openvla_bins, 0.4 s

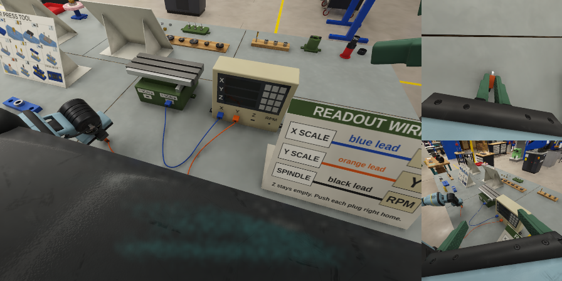R 223 -126 195, -55 -31 78, 73 -62 27, 110. L -421 -17 685, -29 25 92, 58 -73 38, 12. Base. Head 17 54. Camera 574, 0 -59 -80

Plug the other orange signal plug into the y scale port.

128 128 128 128 128 128 255 125 133 125 177 156 109 19 128 128 128 128 128
